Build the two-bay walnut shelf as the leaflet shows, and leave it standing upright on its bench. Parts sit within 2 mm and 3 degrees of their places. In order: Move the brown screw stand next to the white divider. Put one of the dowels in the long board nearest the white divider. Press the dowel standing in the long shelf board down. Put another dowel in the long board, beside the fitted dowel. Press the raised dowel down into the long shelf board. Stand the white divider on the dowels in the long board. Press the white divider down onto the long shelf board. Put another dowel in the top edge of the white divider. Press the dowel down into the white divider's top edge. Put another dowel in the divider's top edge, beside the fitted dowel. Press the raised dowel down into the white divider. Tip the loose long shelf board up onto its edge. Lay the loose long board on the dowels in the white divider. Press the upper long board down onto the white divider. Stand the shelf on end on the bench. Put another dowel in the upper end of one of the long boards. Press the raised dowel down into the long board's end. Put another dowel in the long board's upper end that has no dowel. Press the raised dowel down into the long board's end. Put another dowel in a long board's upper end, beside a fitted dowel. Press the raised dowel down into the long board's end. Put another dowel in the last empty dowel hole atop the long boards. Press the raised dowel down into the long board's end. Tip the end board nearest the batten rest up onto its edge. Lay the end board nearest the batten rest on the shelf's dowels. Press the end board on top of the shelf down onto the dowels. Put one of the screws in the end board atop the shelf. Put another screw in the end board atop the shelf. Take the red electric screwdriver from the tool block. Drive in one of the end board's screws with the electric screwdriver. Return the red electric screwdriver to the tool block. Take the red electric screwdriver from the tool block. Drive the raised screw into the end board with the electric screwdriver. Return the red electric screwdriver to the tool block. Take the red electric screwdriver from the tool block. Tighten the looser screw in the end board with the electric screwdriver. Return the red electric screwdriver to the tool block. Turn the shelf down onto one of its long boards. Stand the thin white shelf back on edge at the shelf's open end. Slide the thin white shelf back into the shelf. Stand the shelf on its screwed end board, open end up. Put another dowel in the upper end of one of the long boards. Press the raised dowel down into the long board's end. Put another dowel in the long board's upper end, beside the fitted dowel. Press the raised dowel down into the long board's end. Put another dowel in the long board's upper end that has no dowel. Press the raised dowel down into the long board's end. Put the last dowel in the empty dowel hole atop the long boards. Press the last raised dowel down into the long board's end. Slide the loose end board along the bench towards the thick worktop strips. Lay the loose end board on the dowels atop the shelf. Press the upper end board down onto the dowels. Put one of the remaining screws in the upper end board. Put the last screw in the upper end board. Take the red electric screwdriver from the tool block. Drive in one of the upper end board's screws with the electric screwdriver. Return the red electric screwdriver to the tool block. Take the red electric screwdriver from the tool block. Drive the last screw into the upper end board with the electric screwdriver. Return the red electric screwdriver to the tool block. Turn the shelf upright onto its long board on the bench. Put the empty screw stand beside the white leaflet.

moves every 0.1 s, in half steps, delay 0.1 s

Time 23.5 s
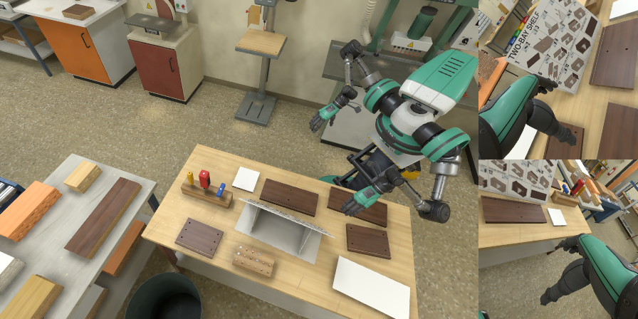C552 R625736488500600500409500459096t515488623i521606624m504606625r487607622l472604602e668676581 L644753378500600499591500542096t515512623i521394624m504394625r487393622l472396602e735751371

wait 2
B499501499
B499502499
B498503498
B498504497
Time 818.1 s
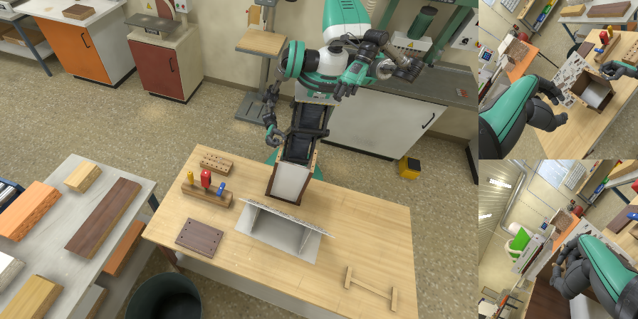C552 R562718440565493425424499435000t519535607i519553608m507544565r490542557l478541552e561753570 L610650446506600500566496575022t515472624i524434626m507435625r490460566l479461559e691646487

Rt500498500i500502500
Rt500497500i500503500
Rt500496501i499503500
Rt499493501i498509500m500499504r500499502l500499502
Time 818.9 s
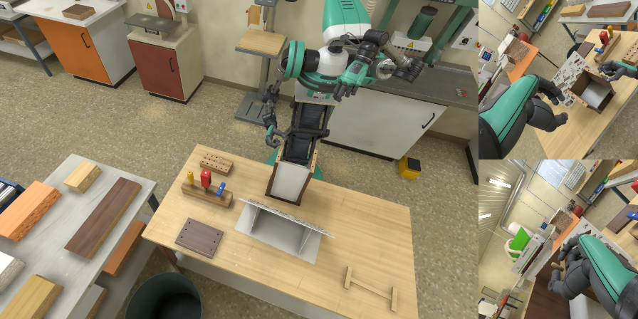C552 R562718440565493425424500435010t518529606i518564608m507544571r490541561l479539556e562753570 L610650446506600500566496575022t515472624i524434626m507435625r490460566l479461559e691646487

Rr500500502l500500502
Rr500500502
Rr500500502l500500502
R495500505r500500502
R488502517r500500502l501500502
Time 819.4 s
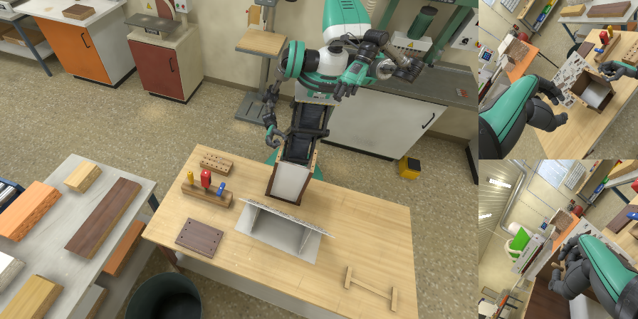C552 R562718440565493425424500435010t518530606i518564608m507544574r490541564l478539558e561753570 L610650446506600500566496575022t515472624i524434626m507435625r490460566l479461559e691646487

R480502526
R476502529r500499501
R476502527
R478502525
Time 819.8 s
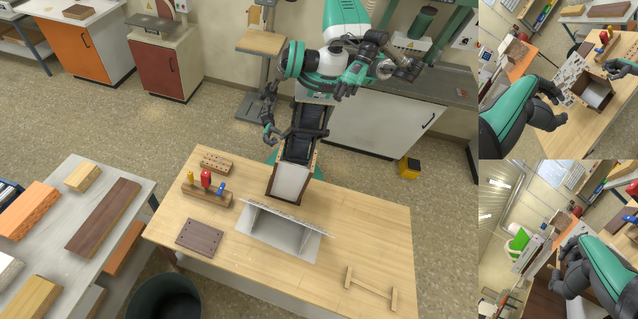C552 R558718445565493424424500435010t518530606i518564608m507544574r490540566l479539560e556750577 L610650446506600500566496575022t515472624i524434626m507435625r490460566l479461559e691646487

R483500520
hold
R498500502
hold
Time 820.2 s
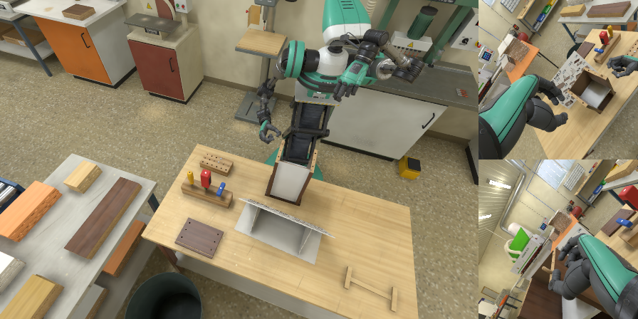C552 R555718448565493425424500435010t518530606i518564608m507544574r490540566l479539560e553749580 L610650446506600500566496575022t515472624i524434626m507435625r490460566l479461559e691646487

hold
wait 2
Rt500497505i499504506m499500505
Rt500487514i500517515m499504522
Rt500473517i500530516m498527543
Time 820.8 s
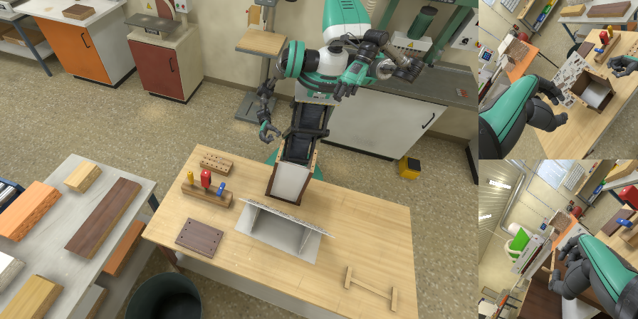C552 R555719448565493425424500435013t518528609i517567612m506543577r490540566l479539560e553749580 L610650446506600500566496575022t515472624i524434626m507435625r490460566l479461559e691646487

Rt500465512i503534509m499551544
Rt499473504i505520502m500552527
Rt498486499i506510499m503538507
Rt498494498i504503499m502518500
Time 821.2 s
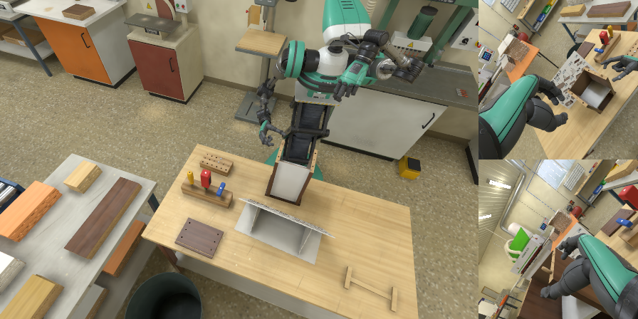C552 R555719448565493425424500435093t517491624i521603625m505595626r490540566l479539560e553749580 L610650446506600500566496575022t515472624i524434626m507435625r490460566l479461559e691646487

Rt498497499
hold
hold
hold
